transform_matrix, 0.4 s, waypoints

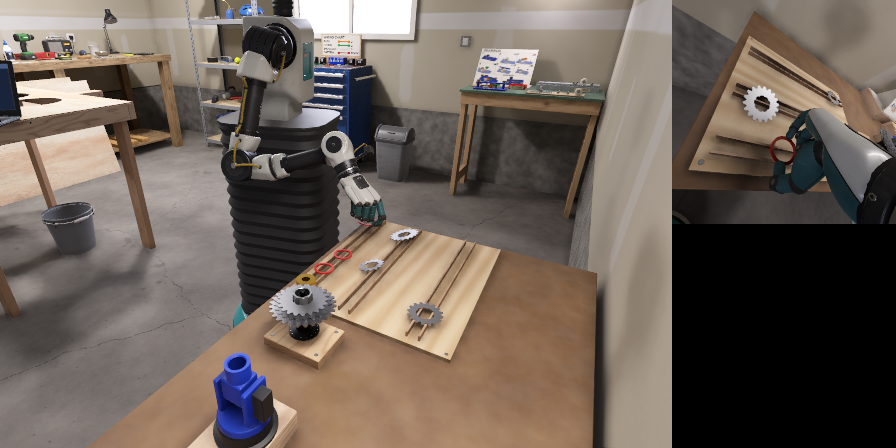R 359 -340 825, 0 0 -100, 84 -54 0, 24, tips 17 20 107, 17 72 107, 6 45 63, -10 43 56, -22 42 51. Base. Camera 559 -1279 1300, -26 86 -44, 96 29 0
matrix: 0.539 0.842 0.003 0.359 0.842 -0.539 0.002 -0.340 0.003 0.002 -1.000 0.825; gripper: 0.024; thumb: 0.017 0.020 0.107; index: 0.017 0.072 0.107; middle: 0.006 0.045 0.063; ring: -0.010 0.043 0.056; little: -0.022 0.042 0.051
base: 0.000 0.000 0.000

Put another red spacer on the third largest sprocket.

matrix: 0.612 0.789 -0.045 0.377 0.790 -0.613 0.000 -0.379 -0.028 -0.036 -0.999 0.853; gripper: 0.009; thumb: 0.017 0.026 0.105; index: 0.017 0.066 0.106; ring: -0.011 0.043 0.056; little: -0.021 0.042 0.052
